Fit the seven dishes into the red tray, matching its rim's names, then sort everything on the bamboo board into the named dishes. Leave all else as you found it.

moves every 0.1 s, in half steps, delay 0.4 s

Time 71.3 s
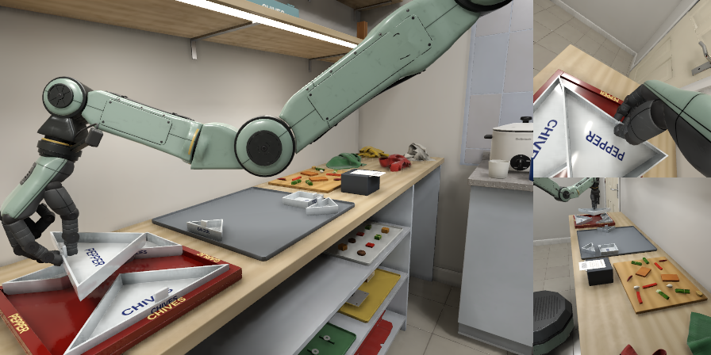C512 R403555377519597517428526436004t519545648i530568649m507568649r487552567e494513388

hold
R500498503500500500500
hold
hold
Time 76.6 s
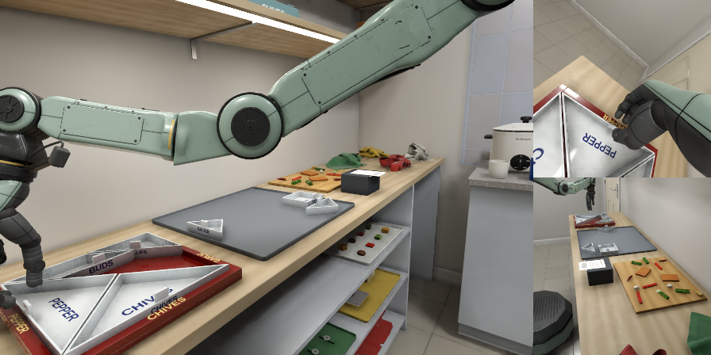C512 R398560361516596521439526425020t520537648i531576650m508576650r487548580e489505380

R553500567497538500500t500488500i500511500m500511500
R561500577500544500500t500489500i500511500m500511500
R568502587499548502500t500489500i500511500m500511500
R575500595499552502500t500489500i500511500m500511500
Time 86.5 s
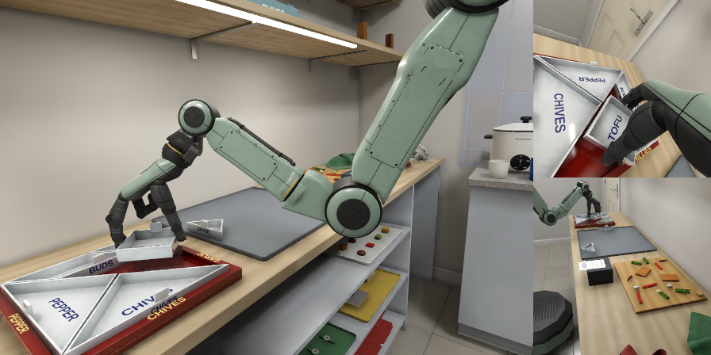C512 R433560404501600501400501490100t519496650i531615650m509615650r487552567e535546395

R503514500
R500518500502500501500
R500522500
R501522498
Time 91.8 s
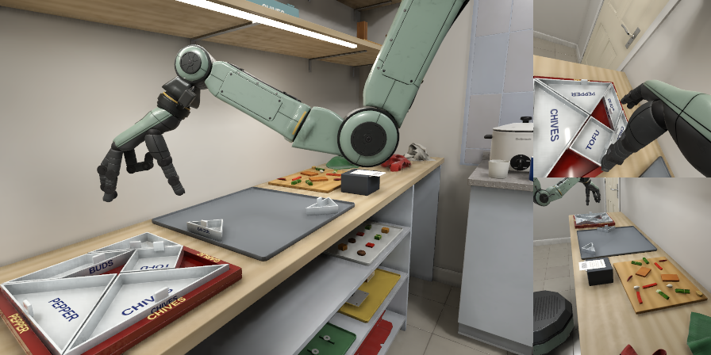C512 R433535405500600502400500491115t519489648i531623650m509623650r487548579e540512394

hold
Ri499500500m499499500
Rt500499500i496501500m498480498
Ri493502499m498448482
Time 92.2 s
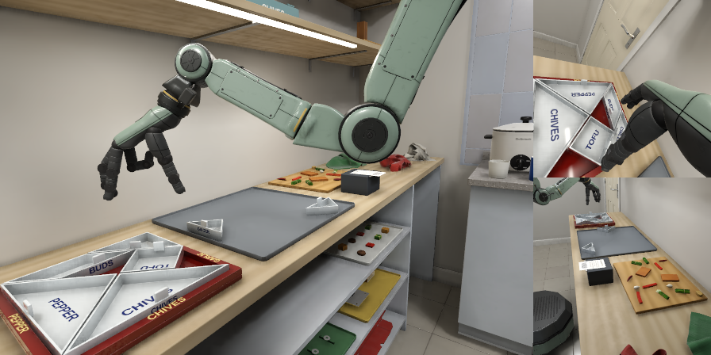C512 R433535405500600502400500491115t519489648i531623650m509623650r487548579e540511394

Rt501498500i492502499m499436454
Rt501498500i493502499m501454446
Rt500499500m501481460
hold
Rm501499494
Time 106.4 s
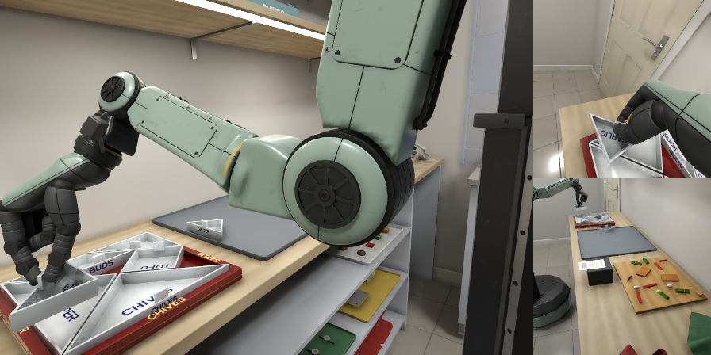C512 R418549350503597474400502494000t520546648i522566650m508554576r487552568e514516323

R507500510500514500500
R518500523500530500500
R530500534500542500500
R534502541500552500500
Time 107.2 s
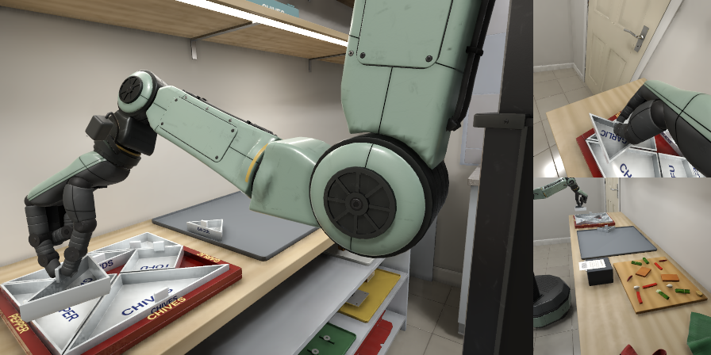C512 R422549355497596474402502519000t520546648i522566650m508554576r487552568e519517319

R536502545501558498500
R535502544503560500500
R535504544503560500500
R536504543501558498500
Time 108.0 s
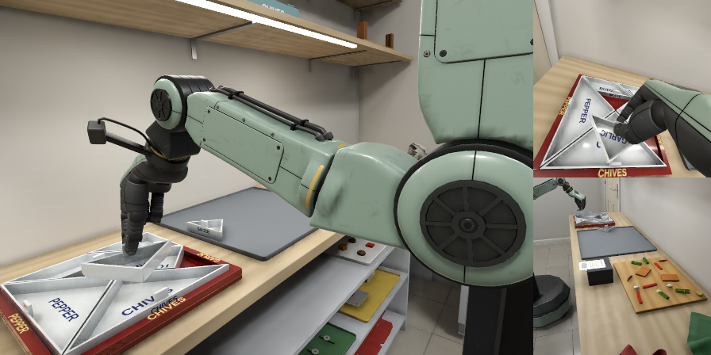C512 R438551376478597487455502589000t520546648i522566650m508554576r487552568e534518308

R532502545501558498500
R532502545501558498500
R532502545500560497500
R533504543500560497500
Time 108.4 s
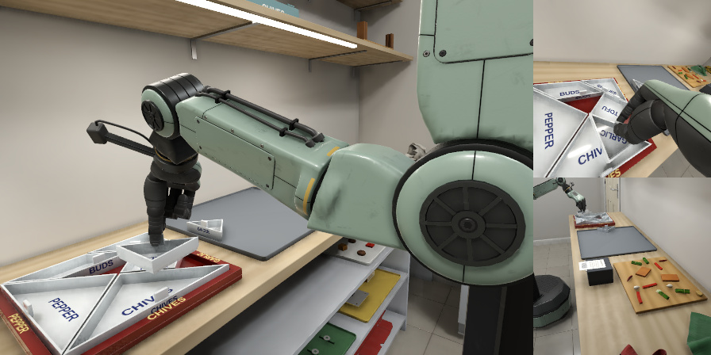C512 R445551386474597497498502600000t520546648i522566650m508554576r487552568e534518309

R532504542500558497500
R530508541500554497500
R523518533501542498500
R515524520501528498500
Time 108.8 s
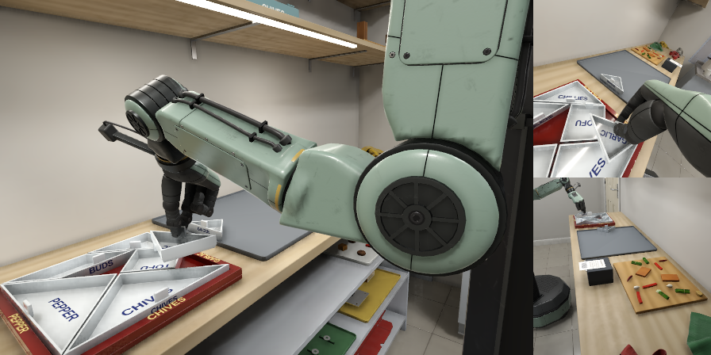C512 R453552396475597509542503591000t520546648i522566650m508554576r487552568e527518313

R507516507500514497500
Rt501510497i501492498
R500500500
hold
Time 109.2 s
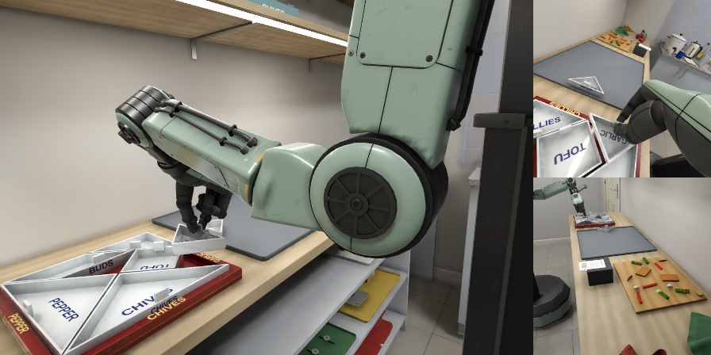C512 R459555405480597517571502571000t520546648i522566650m508554576r487552568e519517319

hold
R500500500499498502500
R500502500498498503500
R502504501498498503500
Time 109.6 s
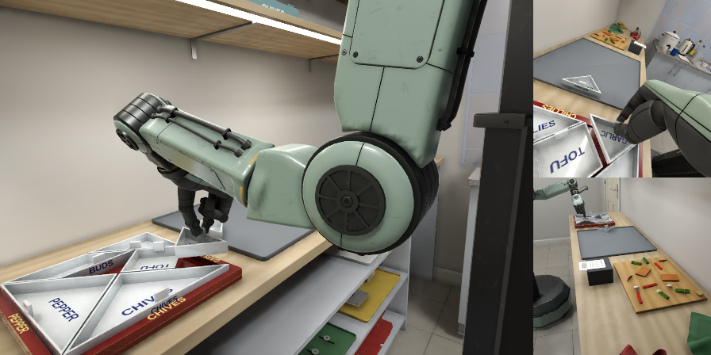C512 R460557405482597517573502568000t520547648i522567650m508554576r487552568e518517320

R502504501498496503500
R500504500
R500506500497498500500
R500510500496496502500
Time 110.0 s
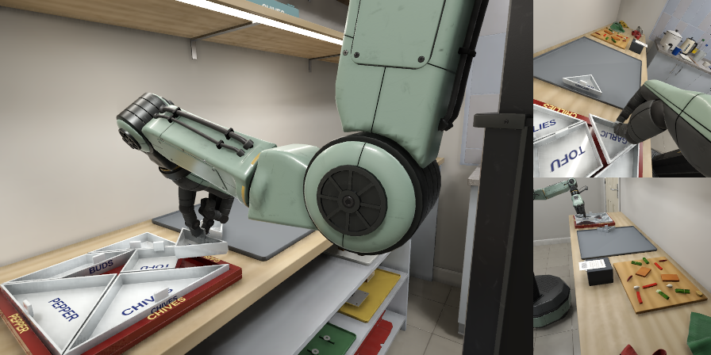C512 R459557405480597516573503569000t520547648i522567650m508554576r487552568e518517320

R500514500
R502518501
R502520501
R500522500
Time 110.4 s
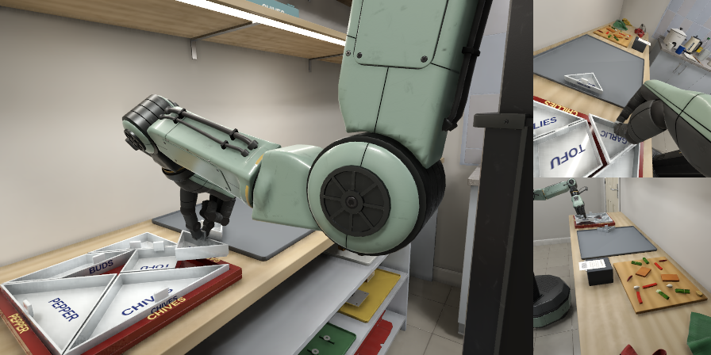C512 R460559405479597513571506570000t520547648i522567650m508554576r487552568e519517320

R500526500
R500526500
R500522500
hold
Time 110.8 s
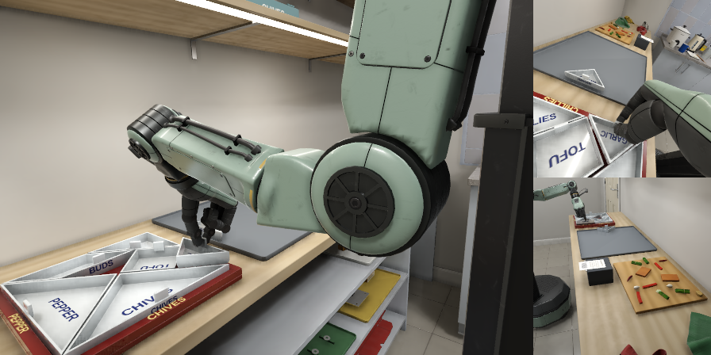C512 R460563406478597513570507571000t520547648i522567650m508554576r487552568e520517320

R501502498
hold
hold
R500502500t501504499i501495499
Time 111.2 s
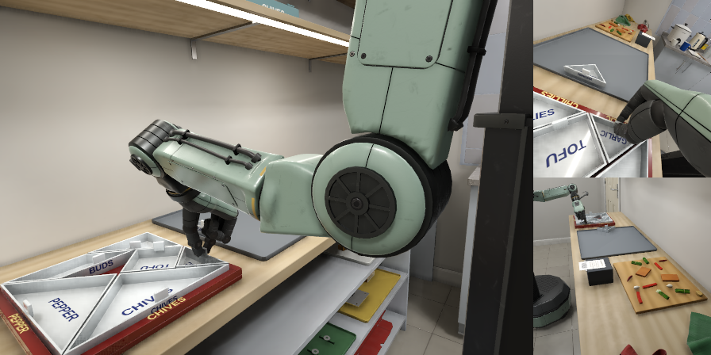C512 R459568406478597513570507571000t520547648i522567650m508554576r487552568e520517319

Rt499500500i500499500
Rt500499500i500501500
hold
Rt500500499i500501500
Rt500499500i499502500
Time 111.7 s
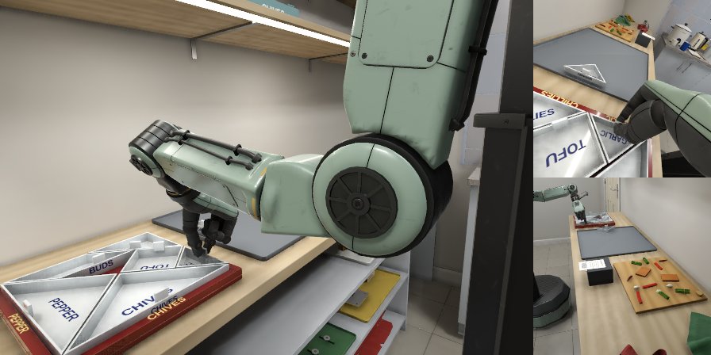C512 R459568406478597513570507571000t520546648i522567651m508554576r487552568e520517319

Rt500495500i499506500m500500501r500500501
Rt500493500i499507499m500501504r500498505
Rt500495500m500498508r500497508
Ri500502500m500496507r500497508
Rm500499507r500499506
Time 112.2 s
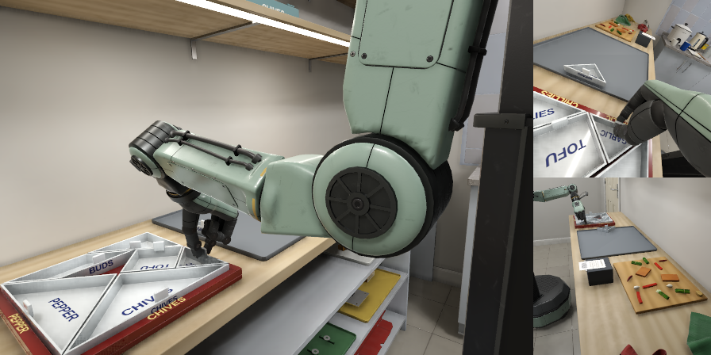C512 R460568406478597513570507571000t520544648i522568651m508554576r487552568e520517319

Rm500500506r500499504
Rm500501504
Rm500500503
hold
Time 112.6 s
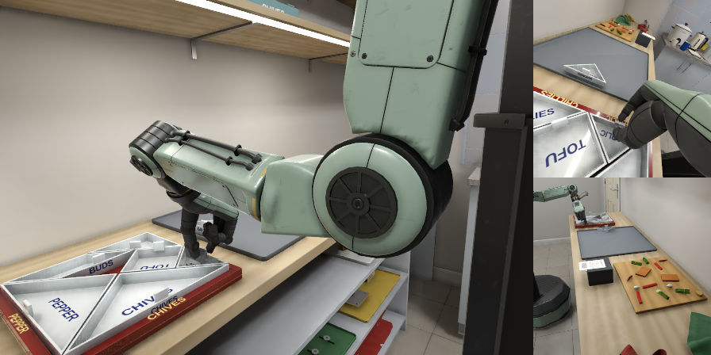C512 R460569406478597513570507571006t519538648i521575650m508552583r487549575e520517319

R500486500t500496501i499504500
R499464502500498500500t500492501i499507500
R498454513500488497500t500489500i499510500
R495456531498472496500i499508500
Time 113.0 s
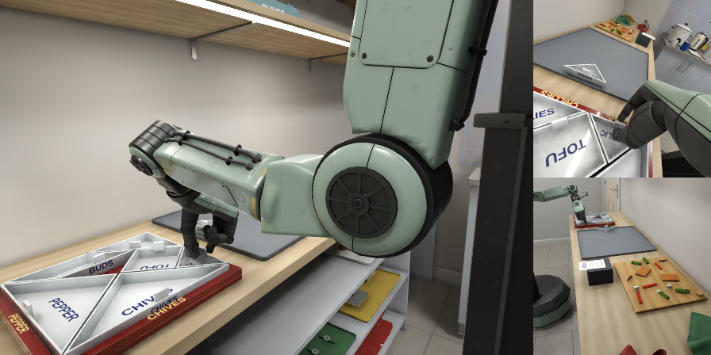C512 R460568406478597513570507571006t520538648i521575650m508552589r487548579e520517319

R493470549496456495500
R490486559499446492500
R489496564500442490500
R489498564500440490500
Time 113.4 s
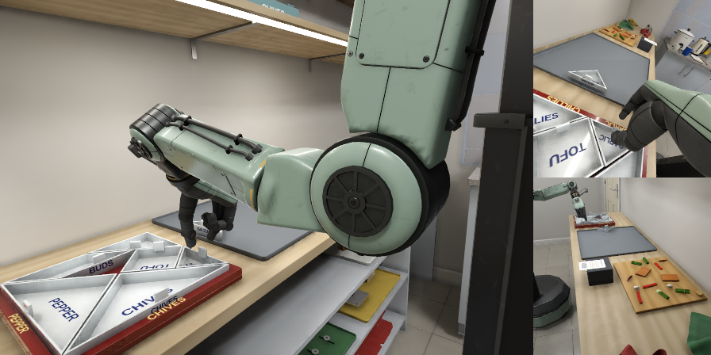C512 R459561408478597511565506576019t519529649i520583650m508552590r487548579e520517320

R489498564501440491500
R489500561502442494500
R489500561505442493500
R489500561505442493500
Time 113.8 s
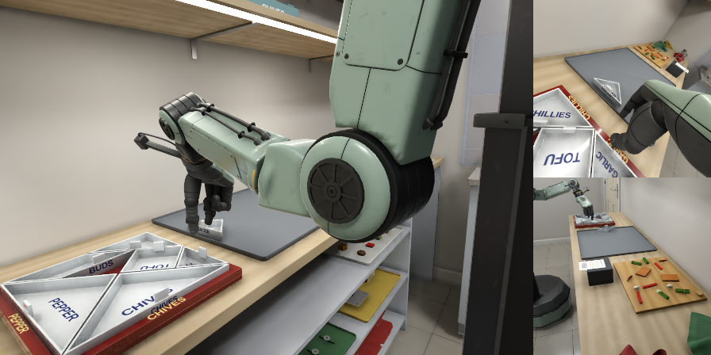C512 R457558420483599500529505595023t519527648i520586650m508552590r487548579e518516325

R488500558505442493500
R488500558506442495500
R488502558506444495500
R490504556508444496500
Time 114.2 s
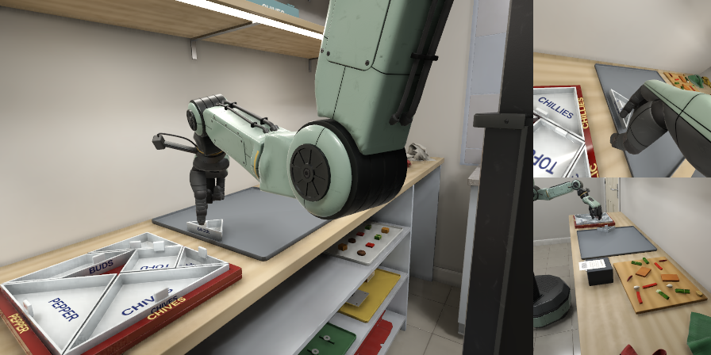C512 R455558434491599495485503599023t519527648i520586650m508552590r487548579e515514334

R490508552508448496500
R493518537506464499500
R495524521503478500500
R500516507
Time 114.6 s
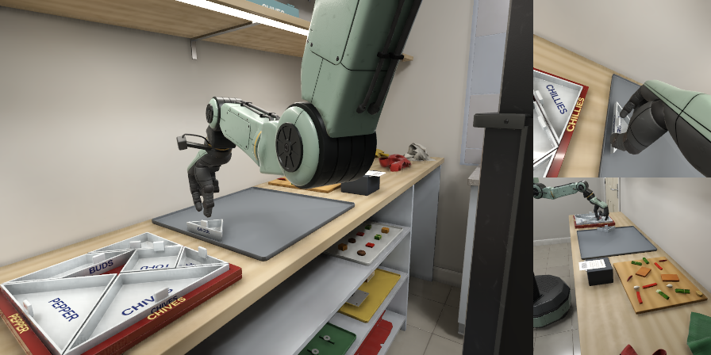C512 R453558447498600496444502583023t519527648i520586650m508552590r487548579e512510347

hold
hold
hold
R496516499
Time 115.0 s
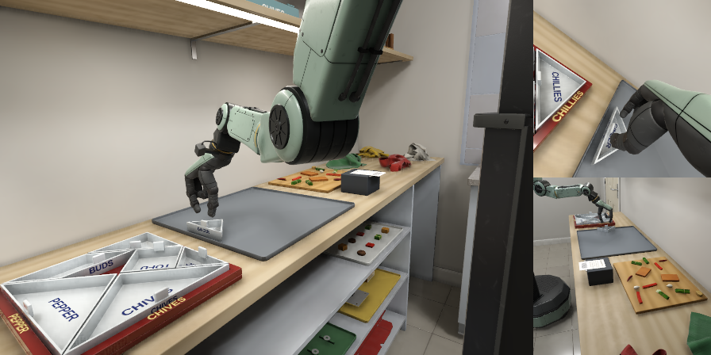C512 R451562454501600499425501566023t519527648i520586650m508552590r487548579e511504358

R494532498
R497536498
R501530498
R501516498
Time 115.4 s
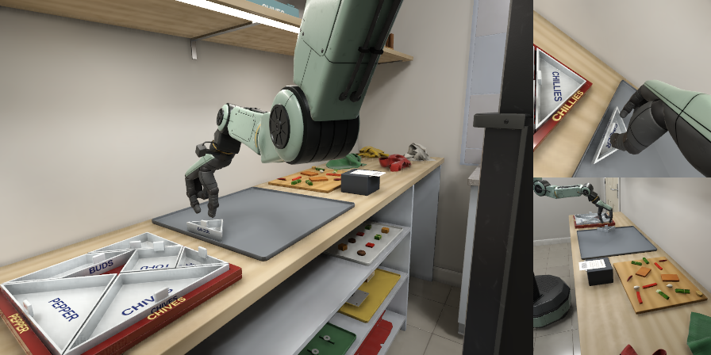C512 R452562454500600500425500567023t519527648i520586650m508552590r487548579e511504358

hold
R500502500
hold
Rt500502500i500497500
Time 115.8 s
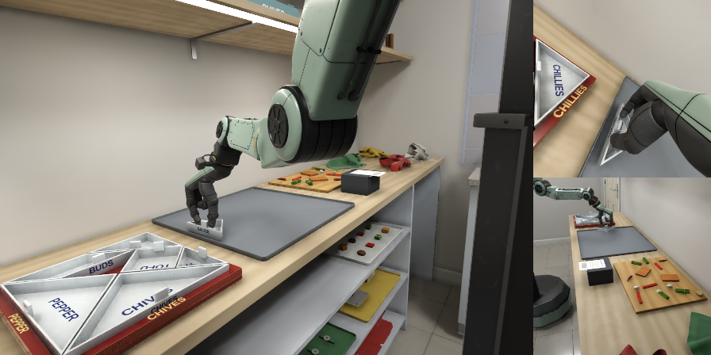C512 R451569454500600500425501567023t519527648i520586650m508552590r487548579e510504359

Rt500505500i500494500
hold
Ri501494500
Rt500504500i501494500
Rt500504500i501494500
Rt500504500i501493500
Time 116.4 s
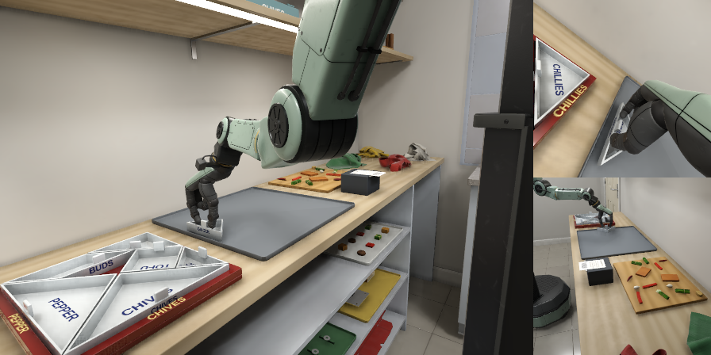C512 R451570454500600500425500567022t520527649i520583650m508552590r487548579e510504359

Rt500504500i501493500
Rt500505500i500498499
Rt500505500
Rt500504499i501492498m500500499
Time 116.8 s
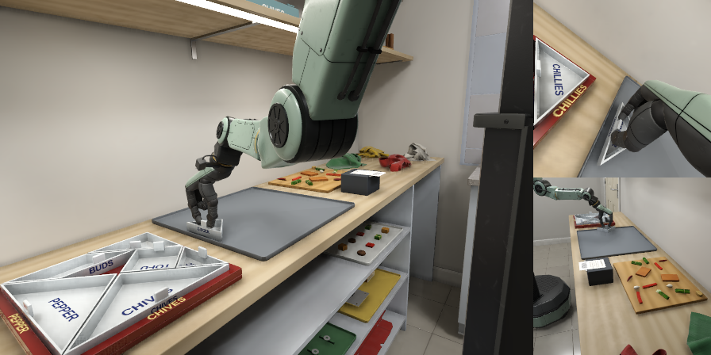C512 R451570454500600500425500567014t520531649i521577651m508552590r487548579e510504359

Rt501510497i503485496m500500497r500501497
Rt501516495i503478494m500499496r500500496
Rt501518495i503480493m500500496
Rm500500496r500500497
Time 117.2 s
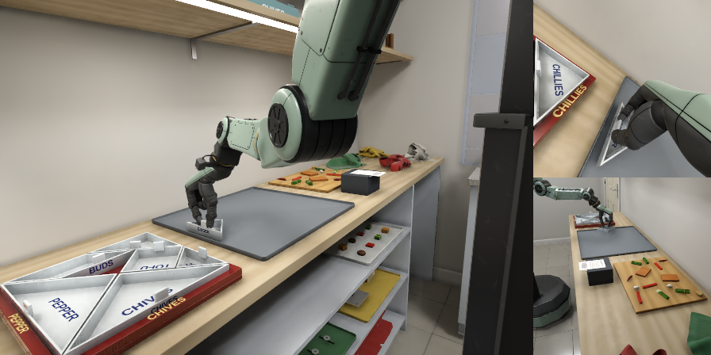C512 R451569454500600500425500567011t520534649i521574651m508552590r487548579e510504359

Rt502518495m500500496r500500497
Rm500500496r500500497
Ri503482494m500500496r500501497
Rm500500496r500501497
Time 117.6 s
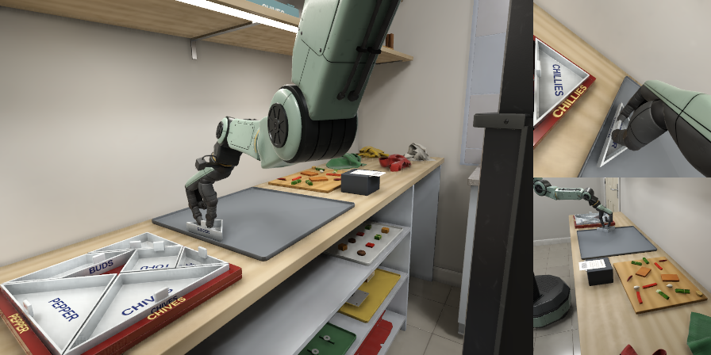C512 R451570454500600500425500567008t519534649i521571650m508552586r487548576e510504359

R501498498
R501480498m500501497r500501497
R500456500
R499440502
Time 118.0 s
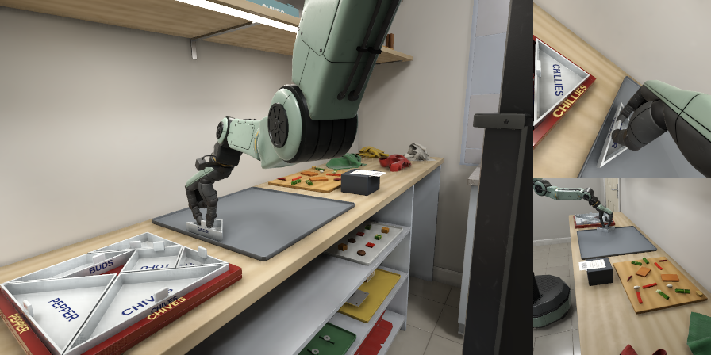C512 R451570454500600500425500567009t519534649i521571650m508552581r487549572e510504359

R498436499m500501498r500502499
R493438493500508500500
R484446481500516500500
R471468465501530498500
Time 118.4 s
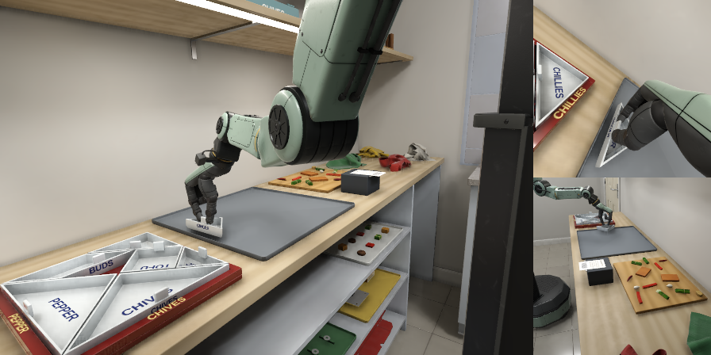C512 R451565454500600500425500567009t519534649i521571651m508553577r487550569e510505358

R460488449502542497500
R456496442503548495500
R453498442501550496500
R454500443501550496500
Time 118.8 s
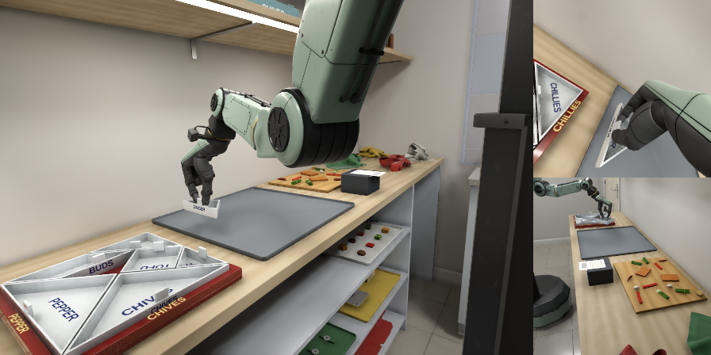C512 R449552452500600500430500571010t519534649i521571651m508554575r487552568e510505356

R453500442501550496500
R451500441501552496500
R448498439500556493500
R447500436500556493500
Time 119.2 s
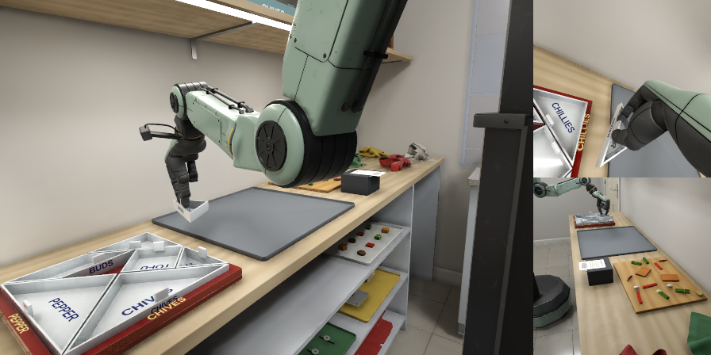C512 R440550440502600501459500591010t519534649i521571651m508554575r487552568e505509345

R446500435499556494500
R446500435496556495500
R446498437496556495500
R450502440496554495500
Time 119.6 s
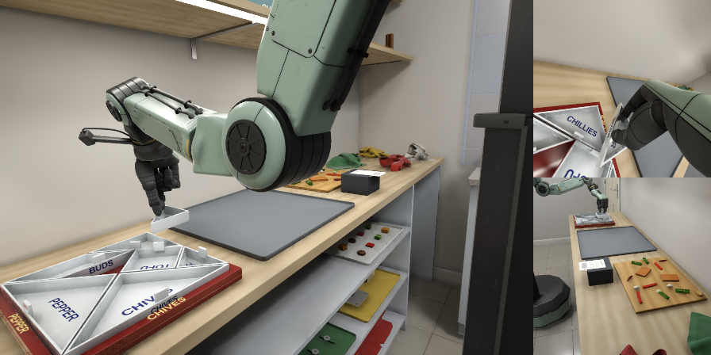C512 R430550427505600500498500600010t519534649i521571651m508554575r487552568e496507341

R454506443496550495500
R463512452495542497500
R476524468495526497500
R489528485497514498500
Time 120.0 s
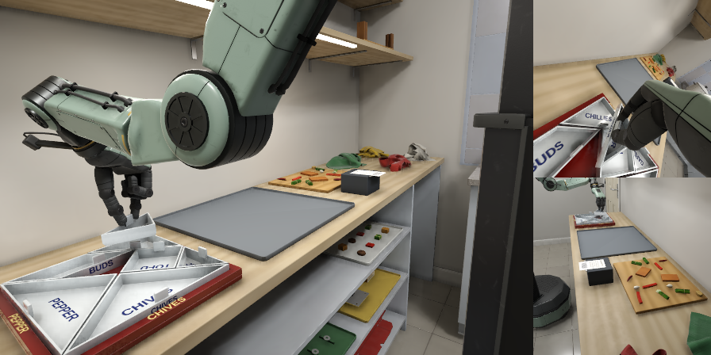C512 R418550413507600497541500591010t519534649i521571651m508554575r487552568e479499341

R495516494
hold
hold
hold
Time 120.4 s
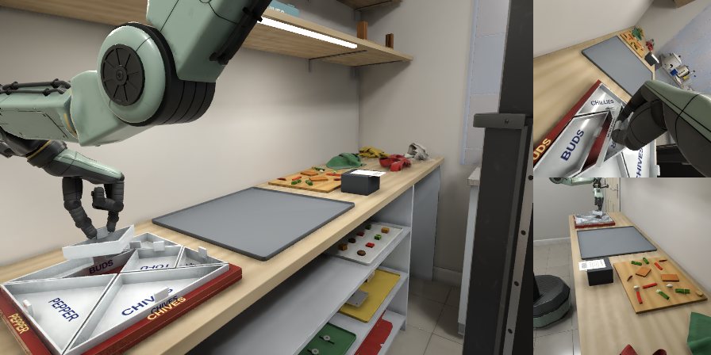C512 R410554402509599493567500575010t519534649i521571651m508554575r487552568e465488343

hold
R500502500500500503500
R501504498502500504500
R503506500503500502500
